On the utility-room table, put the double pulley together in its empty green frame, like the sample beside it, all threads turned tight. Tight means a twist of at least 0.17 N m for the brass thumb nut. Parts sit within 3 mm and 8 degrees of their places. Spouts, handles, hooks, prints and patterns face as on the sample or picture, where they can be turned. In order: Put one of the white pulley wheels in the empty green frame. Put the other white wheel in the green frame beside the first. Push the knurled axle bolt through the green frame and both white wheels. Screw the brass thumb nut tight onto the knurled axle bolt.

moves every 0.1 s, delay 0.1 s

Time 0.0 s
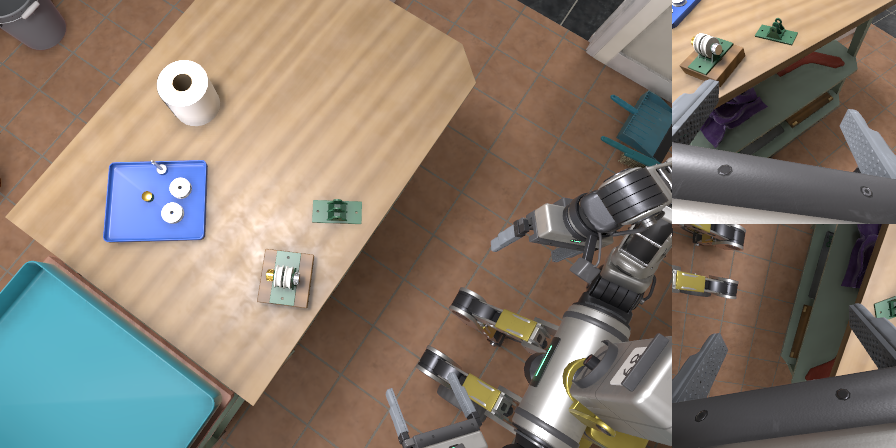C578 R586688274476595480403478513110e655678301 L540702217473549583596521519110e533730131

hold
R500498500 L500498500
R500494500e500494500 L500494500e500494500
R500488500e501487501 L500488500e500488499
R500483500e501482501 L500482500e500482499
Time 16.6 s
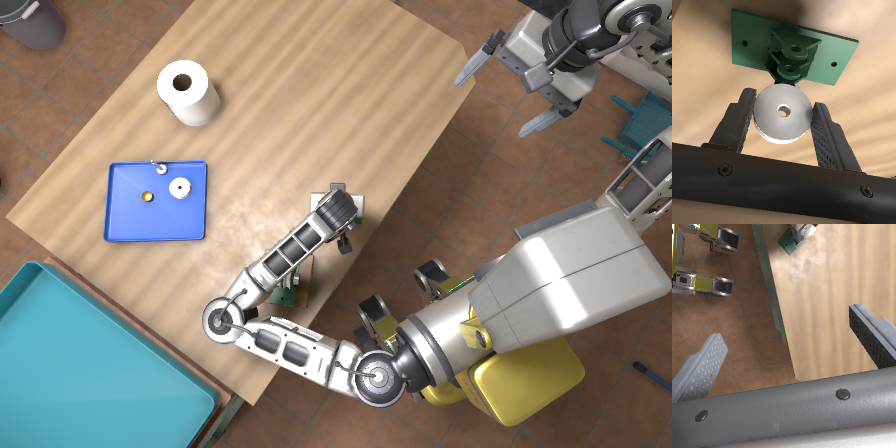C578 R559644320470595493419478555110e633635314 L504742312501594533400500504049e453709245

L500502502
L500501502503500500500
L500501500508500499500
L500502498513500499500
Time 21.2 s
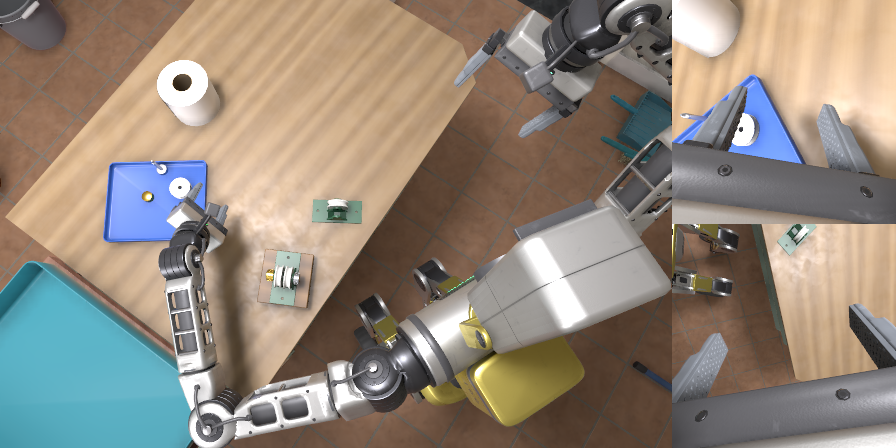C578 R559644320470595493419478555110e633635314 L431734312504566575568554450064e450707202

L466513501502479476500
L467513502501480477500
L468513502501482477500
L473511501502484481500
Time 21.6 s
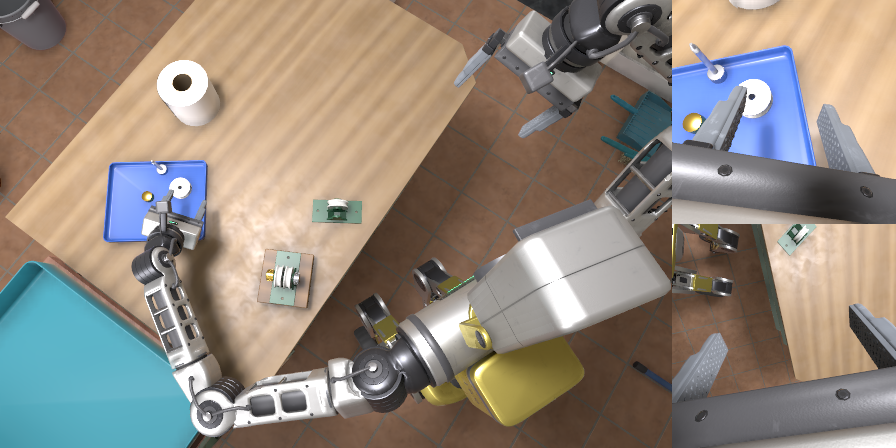C578 R559644320470595493419478555110e633635314 L416740313503563578594524477064e449710207

L479509501501488486500
L487506500501492491500
L495502500
hold
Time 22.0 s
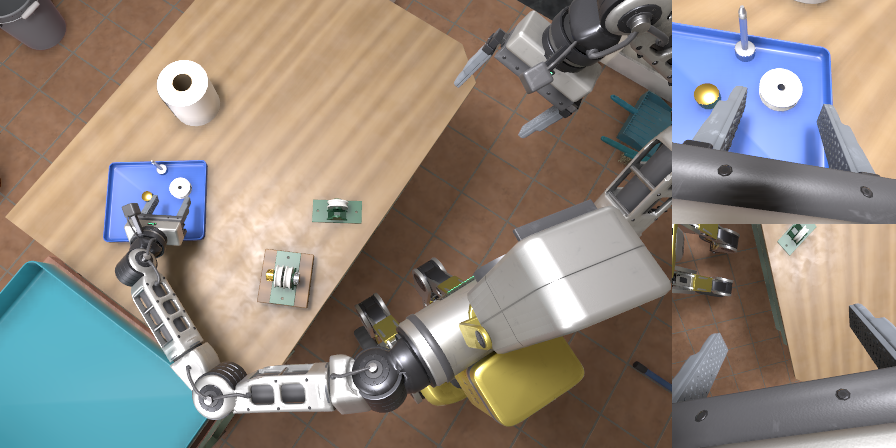C578 R559644320470595493419478555110e633635314 L407744313503561579600501495064e449713212

hold
L500509509499500500500
L500518519
L501521523
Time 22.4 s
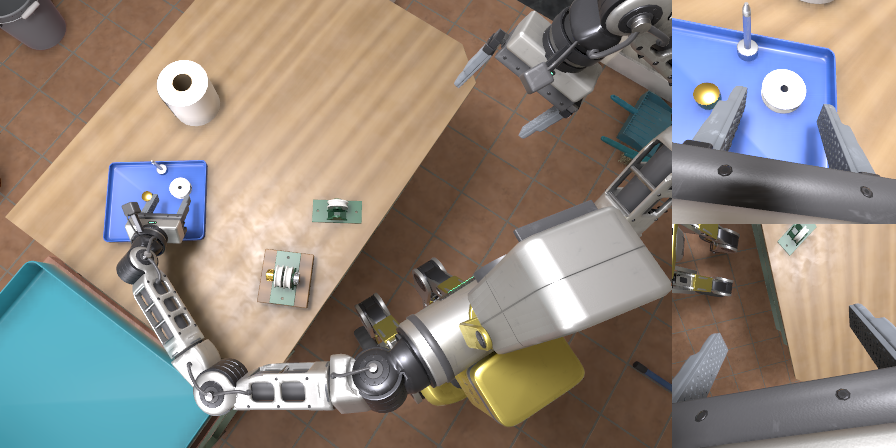C578 R559644320470595493419478555110e633635314 L406747316503561579600500496064e449714214

L501520520
L501515516500500500500
L501510512
L500505506
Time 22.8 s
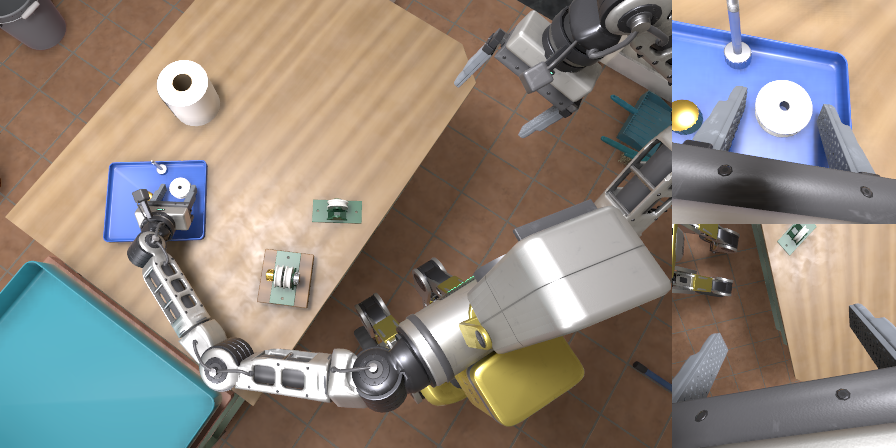C578 R559644320470595493419478555110e633635314 L407754324503561579600500496064e450718224

hold
hold
hold
L500500500500500500460
L500500500500500500460
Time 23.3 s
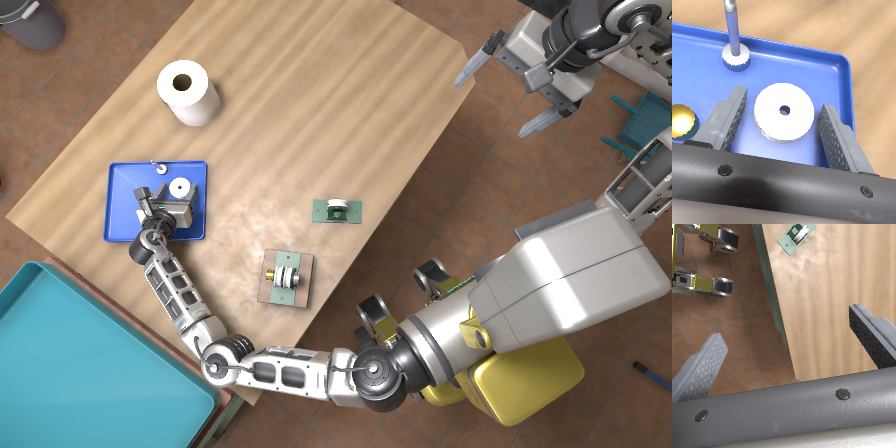C578 R559644320470595493419478555110e633635314 L407755325503561579600500496064e450718225

L500500500500500500460
L500500500500500500490
L500498500500500500490
L500487499500500499490
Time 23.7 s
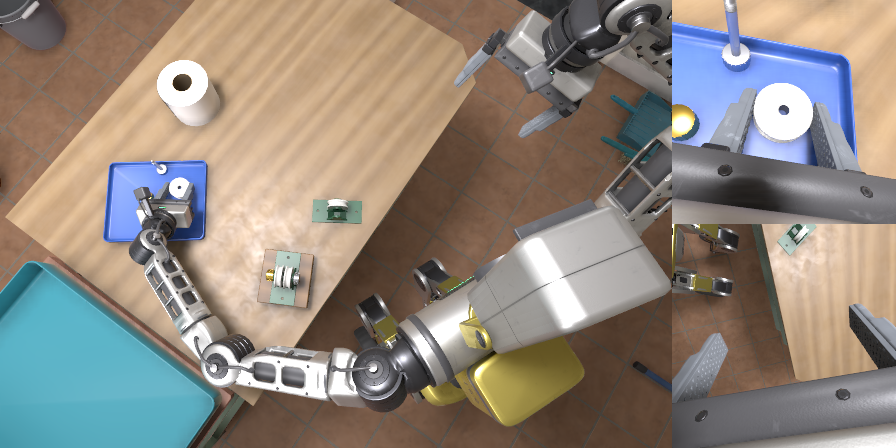C578 R559644320470595493419478555110e633635314 L407755325503561579600500496049e450718225

L500474500501498498500
L503465508507493494500
L506460517514488488500
L508463524518486483500
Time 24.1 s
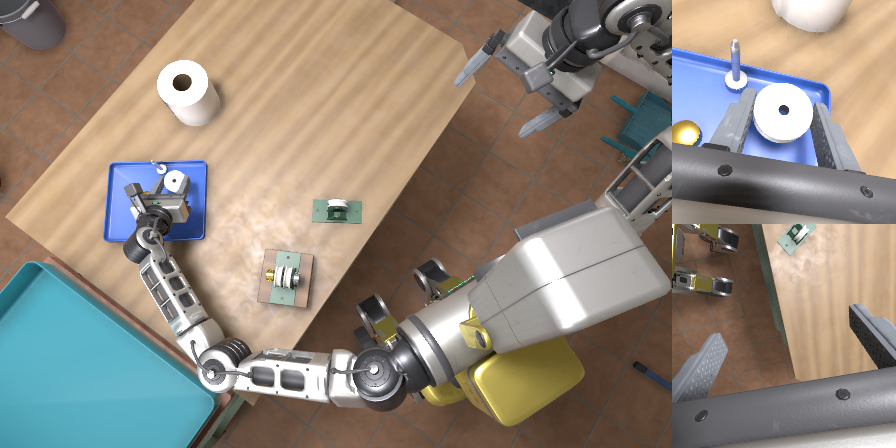C578 R559644320470595493419478555110e633635314 L408743327501555583600493503049e449716223

L508467528521485480500
L509468529522486478500
L509468528522488477500
L510469527522489475500
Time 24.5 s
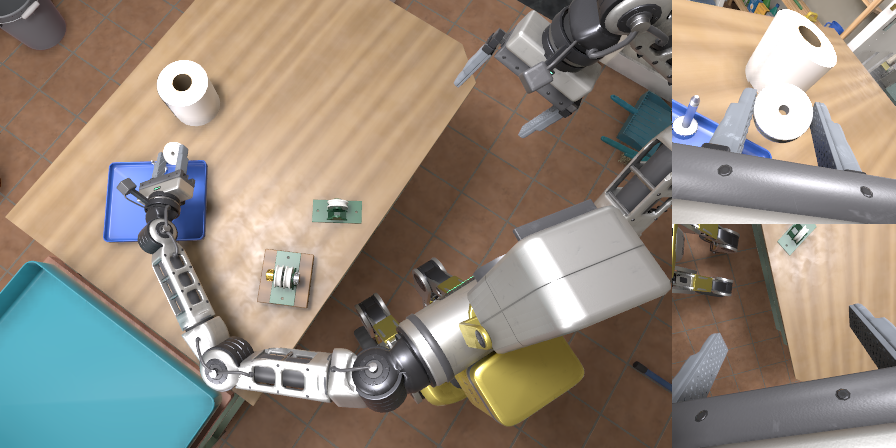C578 R559644320470595493419478555110e633635314 L411728339495528596590459517049e450718224

L512471525521490474500
L514472523519491473500
L516473522517492472500
L517476519514493473500
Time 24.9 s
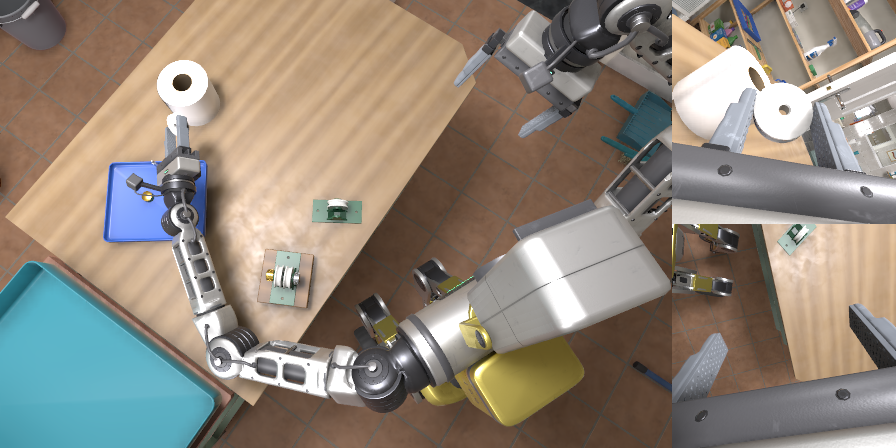C578 R559644320470595493419478555110e633635314 L417715350486502599563423510049e452722228

L517479516513494474500
L517481512512494473500e494467507
L519483511510494470500e497473509
L522487509508493468500e499478509
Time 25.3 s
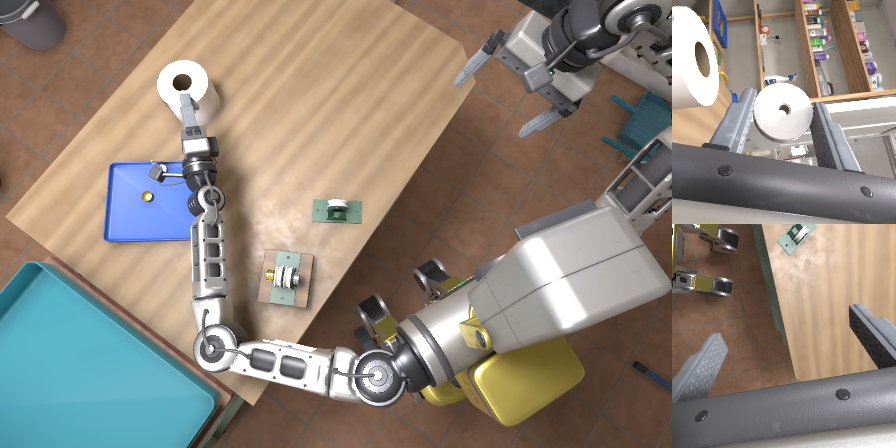C578 R559644320470595493419478555110e633635314 L425706357475491596525403498049e449710232

L525491507507493467500e500482510
L526496503505494466500
L528501499502496466500
L530507494499496466500
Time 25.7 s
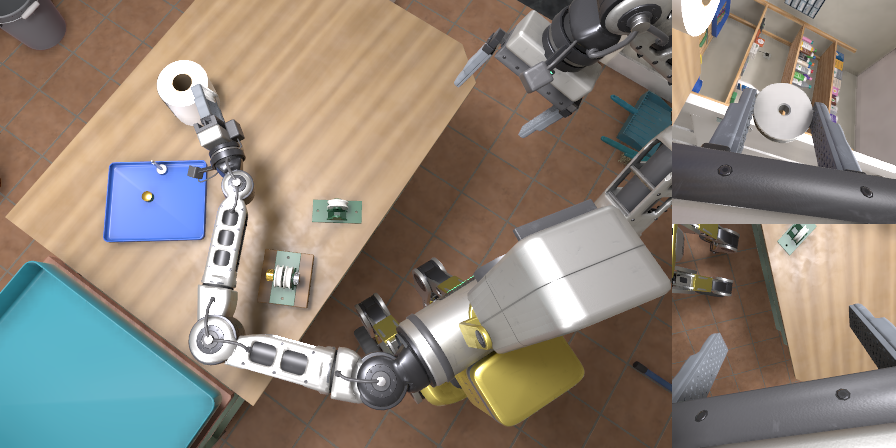C578 R559644321470595493419478555110e633635314 L436703359463499593476404489049e449702236

L532513489496496466500
L533518484493496467500
L533523480490496467500
L534527477488496468500
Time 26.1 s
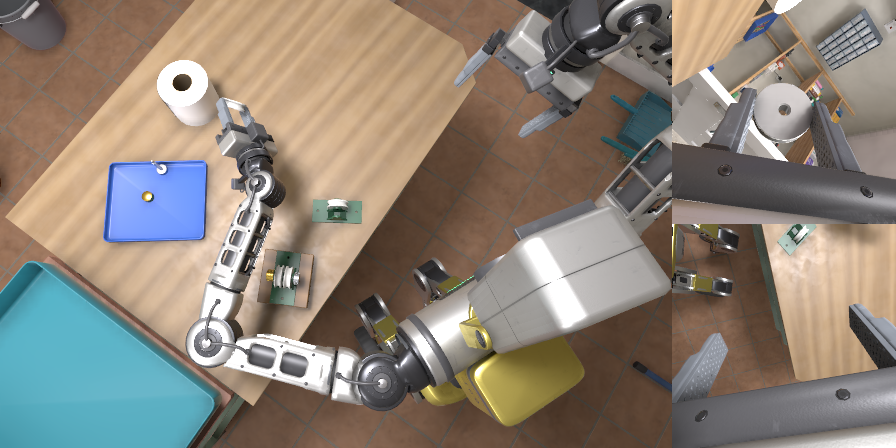C578 R559644320470595493419478555110e633635314 L450709353463526589432427492049e449699236

Re500500501 L536529473485496470500e499493496
L539529469483495472500e500492497
L541528466482494475500e500494499
L542526465482495479500e500498501
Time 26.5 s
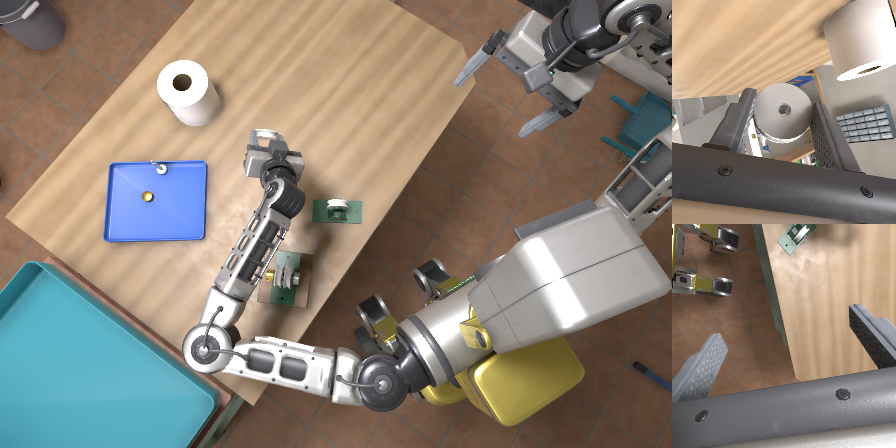C578 R559644320470595493419478555110e633635314 L467722340475559577407462499049e448696234

L542523464482496482500e500499502
L542521463483497485500e501498504
L543519463483498487500e501497505
L542517463484500489500e502498507
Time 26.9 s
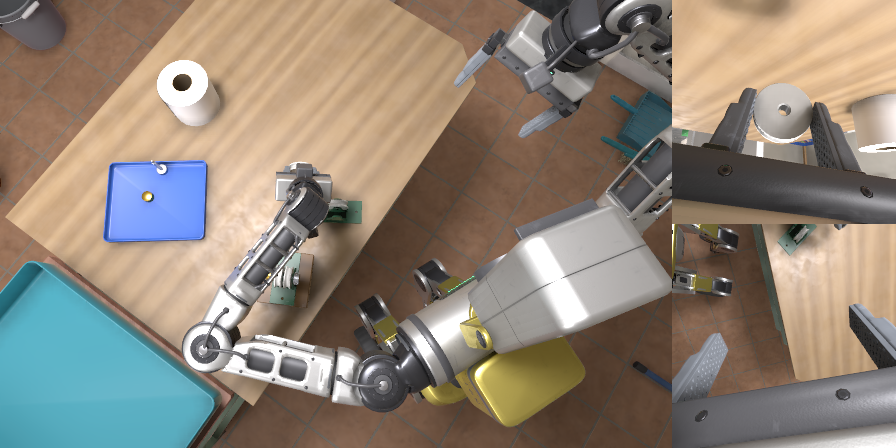C578 R559644320470595493419478555110e633635314 L485731324489582557401486500049e449695235

L540514464485501492500e502500509
L534511470488501494500e502498509
L526509478491501495500
L516505487495501497500
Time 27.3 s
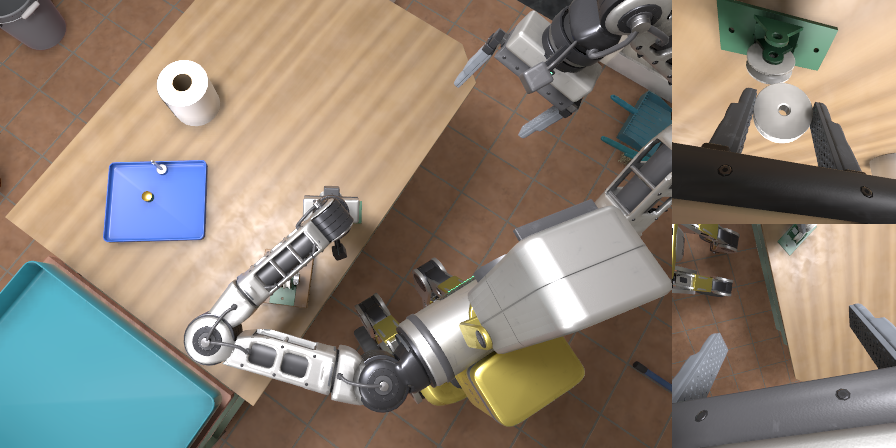C578 R559644320470595493419478555110e633635314 L501737309499592539400498503049e449694238

L506502495
L501500499499500499500
hold
hold
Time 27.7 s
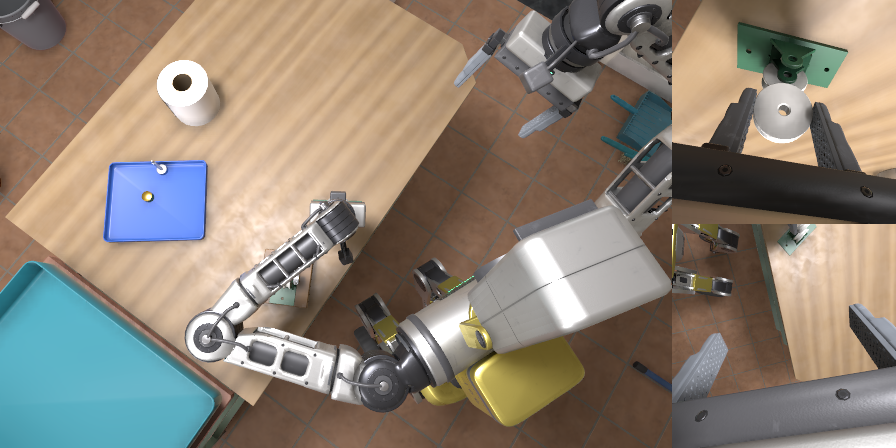C578 R559644320470595493419478555110e633635314 L504738306501594535400500503049e450694239

L500501501
L499505500
L499510500501501500500
L499510500
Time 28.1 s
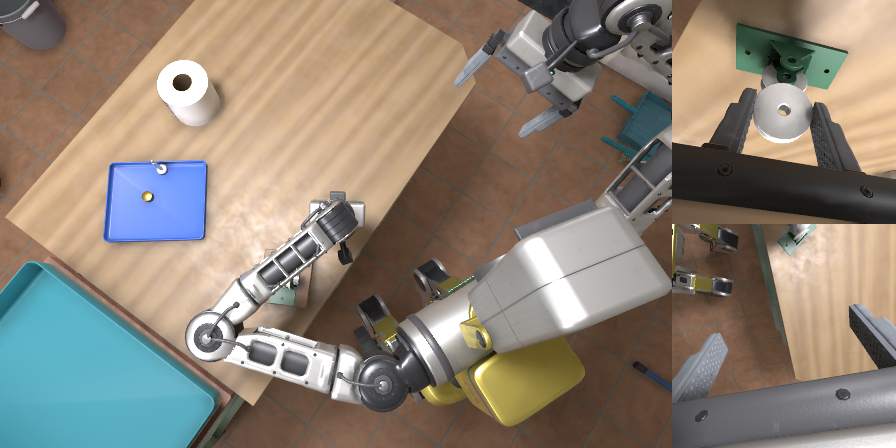C578 R559644320470595493419478555110e633635314 L504739307501593536400500503049e450695239

L500508500
L500506501
L500504501
L500502502
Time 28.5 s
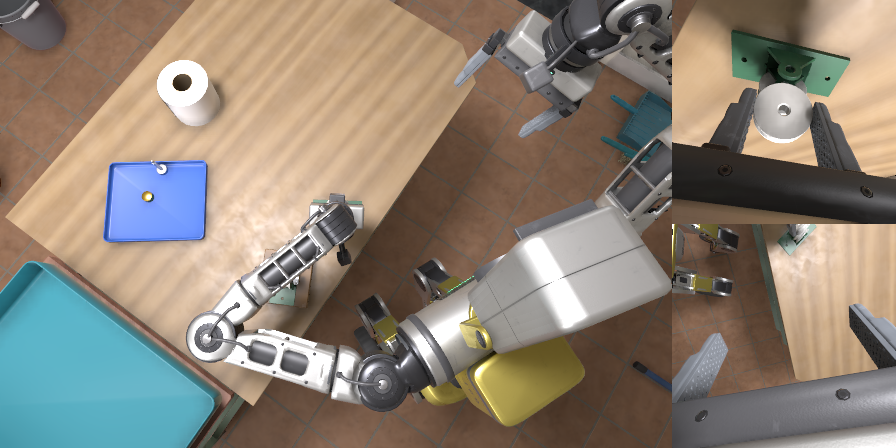C578 R559644320470595493419478555110e633635314 L504743307502593536400500504049e449697238

L500501502502500500500
L500501500506500500500
L500502499510500500500
L500504498513500500500
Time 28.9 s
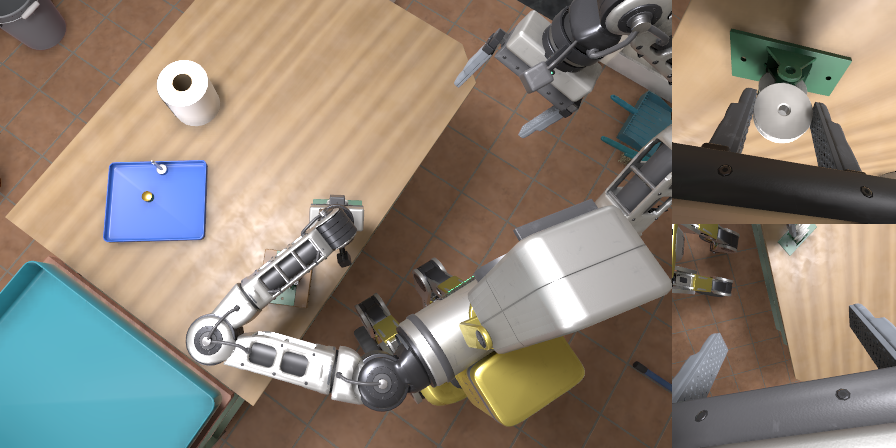C578 R559644320470595493419478555110e633635314 L504743307502591542400500504049e449698237

L500505498514500499500
L500508498512500499500
L500510498510500500500
L500512499
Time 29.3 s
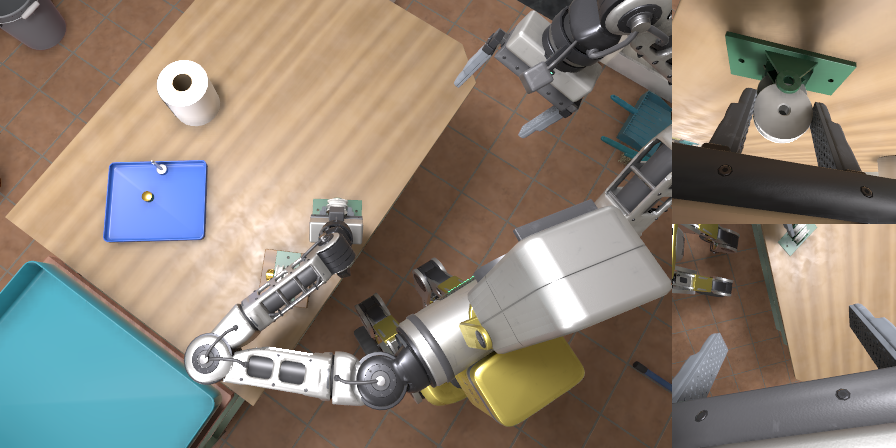C578 R559644320470595493419478555110e633635314 L504746306502581558400500504049e448702228

L500513499
L500511500500500500500
L500508500
L500505500
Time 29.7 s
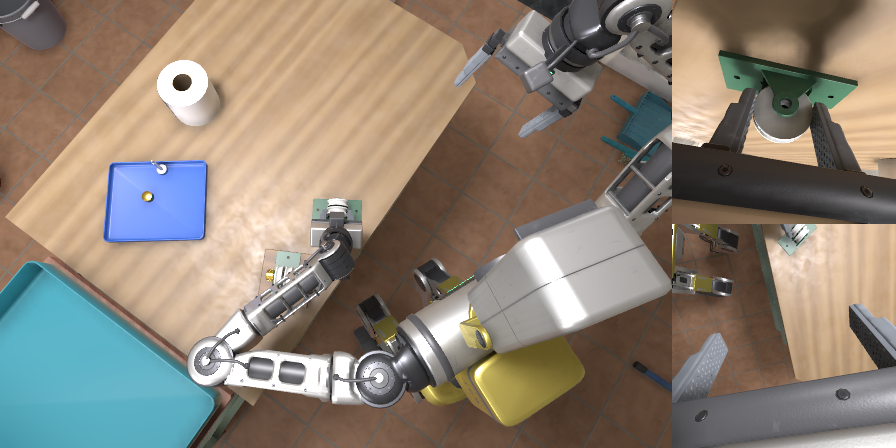C578 R559644320470595493419478555110e633635314 L504751306502579561400500504049e448706225

hold
hold
L500500500
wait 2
R492507497495496504461 L500500500500500500512
R483515494490492509500 L500498499
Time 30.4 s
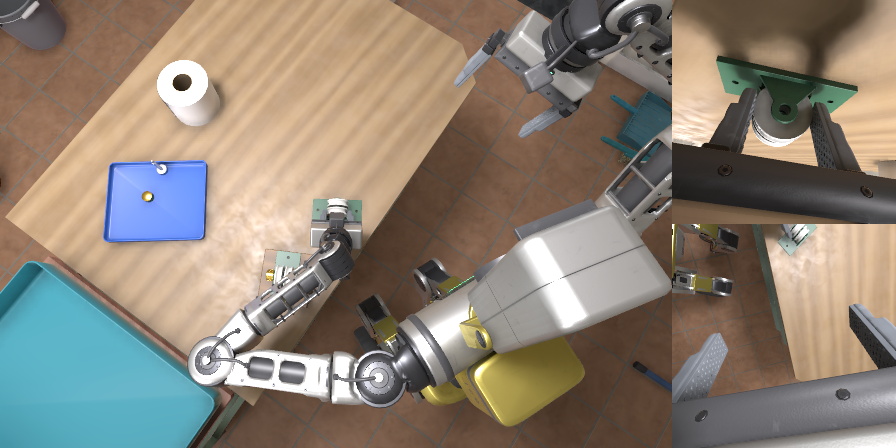C578 R559644320470595493419478555110e633635314 L504752306502579561400500504049e448706225

R476523492486489513500 L500488498
R471527489483487517500e508524527 L499476497500499499500
R468528487481487520500e508529529 L493470502501494495500
R467529487480489522500e508535530 L485470510502487490500
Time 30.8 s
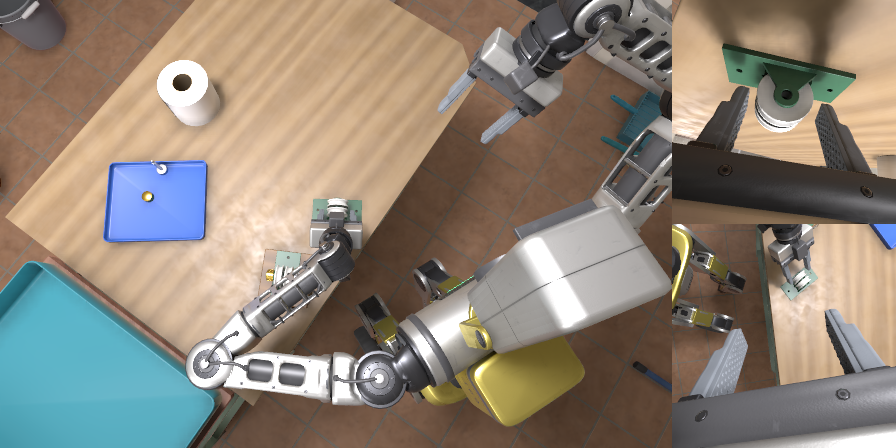C578 R549654317456584469416473547071e635643324 L504747305502579561400500504061e447704225

R468529488479493523500e509539529 L478477521502480485500
R471529489478498523500e510542527 L473485529502476481500
R473531490477504522500e512544523 L470490530503474479500
R474535492477509520500 L468491528503474479500
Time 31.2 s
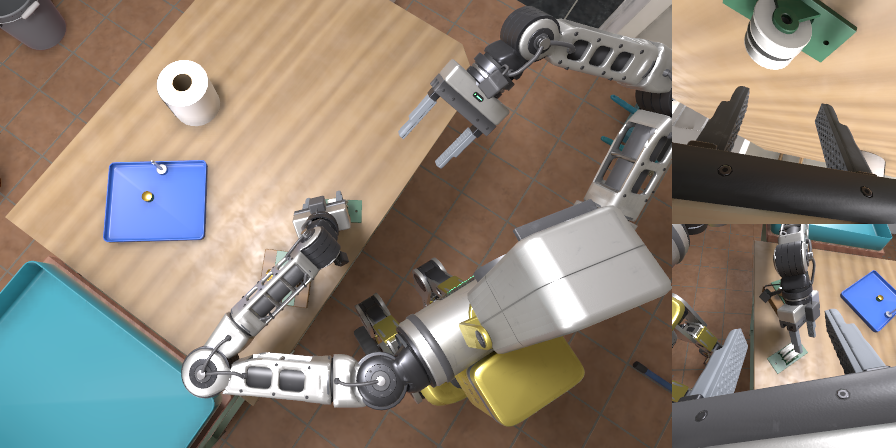C578 R535666311437552442423459549071e639659336 L495737313502577563405522477061e447701224

R477539496478514517500 L467491526503475479500e500501501
R480542500478519512500 L466491525504475479500e500500501
R484546502481521506500 L465492522504475478500
R489549503484521501500 L464492519504475478500
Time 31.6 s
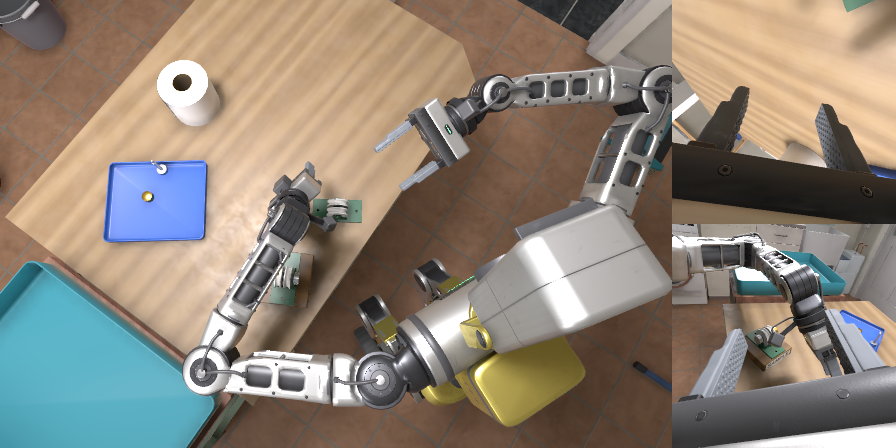C578 R525683309417514447446463575071e643679343 L480733325501574567433551446061e447702224

R493551504487521496500 L462494517504475478500
R496553504490520492500 L462495515504476478500
R500554502492518489500 L461496512504476477500
R503555500493516486500e491509503 L460497510505476477500
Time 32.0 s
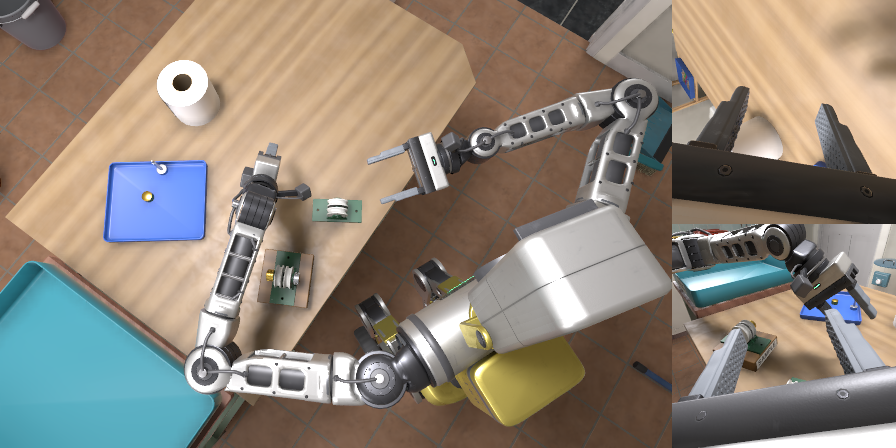C578 R522705311404509473472482594071e643693345 L464730333500570572478570432061e447704225

R506555498494514484500 L459499508505476477500e500502498
R508555497496513482500 L459501505504477477500
R509552496497512482500 L458502502505477477500
R510548496497510483500 L458505500505477477500
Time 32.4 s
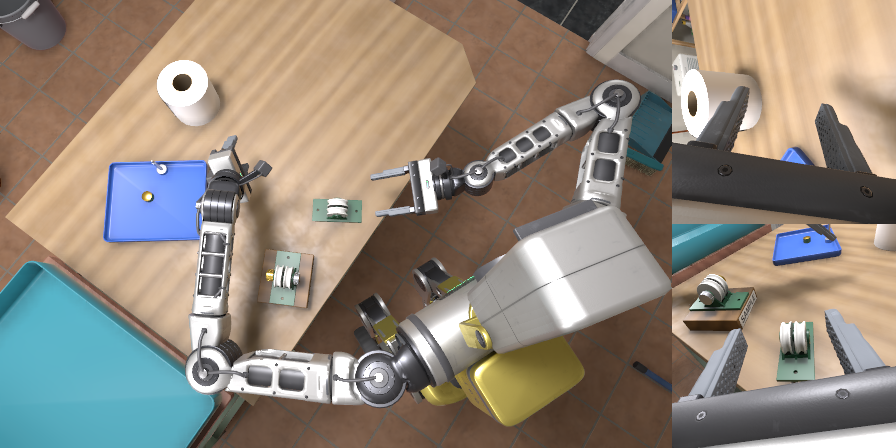C578 R524730310405530493491496600071e638697347 L446729337497566575529573438061e448705224

R509538497498508486500 L458507498505477477500
R506526497499506490500 L459508496505477477500
R503513498499503495500 L459512492505477477500
L460513489505477476500
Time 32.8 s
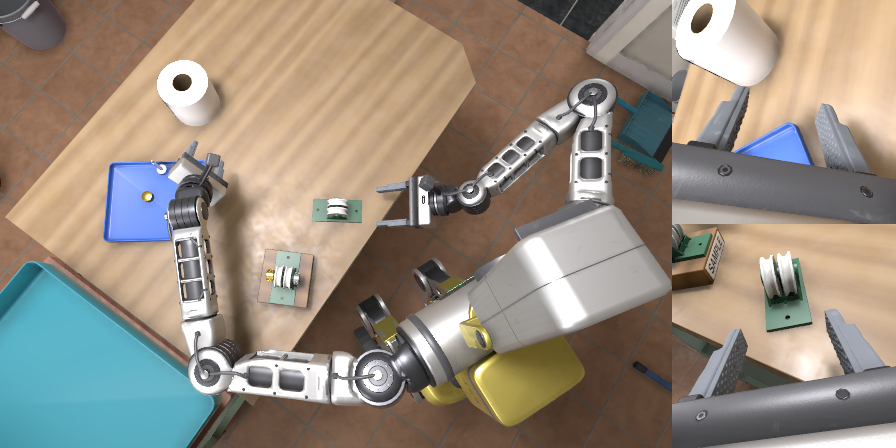C578 R528746308413548503503500600071e630699349 L427732336493562578572557461061e448708224

L460515487505477476500
L460516486506477477500e500503498
L462517485506478478500
R500500500 L465516485505479479500
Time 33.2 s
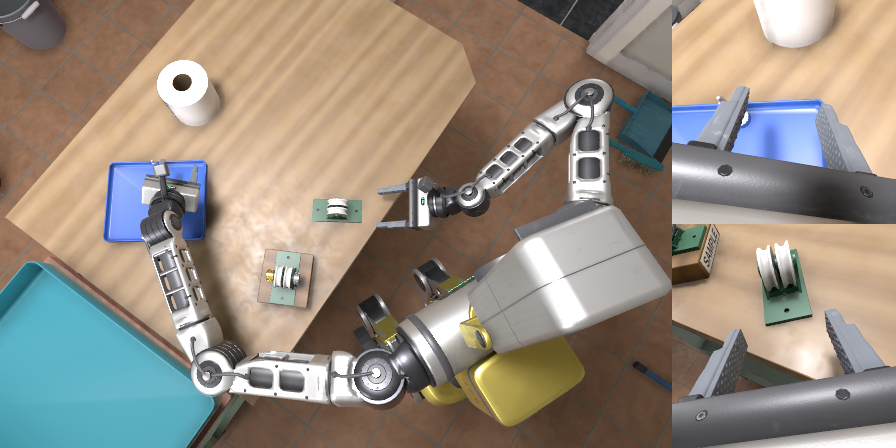C578 R528747308413550503504500600071e630699349 L410739331488559580596527495061e448710223

L473514488504484483500
L481510492504489489500
L490505496502494495500
hold
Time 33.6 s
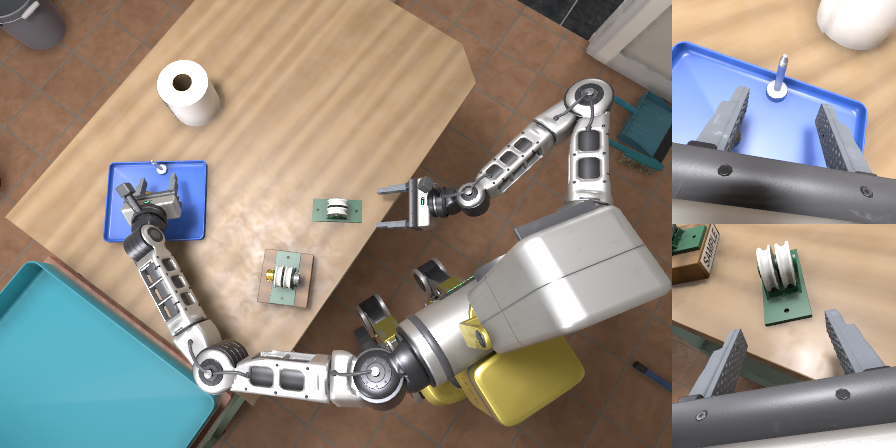C578 R528747308413550503504500600071e630699349 L397745326483557580598501520061e449713223

L500500500500500500500
hold
hold
R491507501500500499500 L499508509500500500471
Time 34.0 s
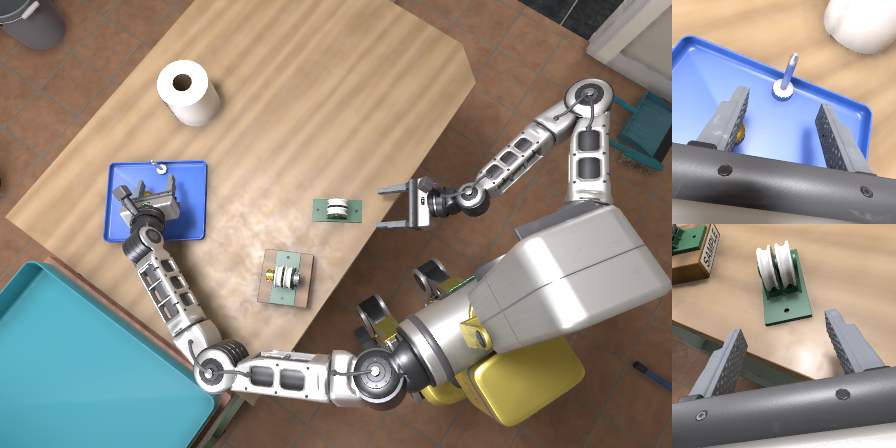C578 R528747308413550503504500600071e630699349 L396745325482557580598499522061e449713223

R482515501 L497516518
R478518502 L495520522
R480516501 L495518520500500501500
R484511500 L497513516
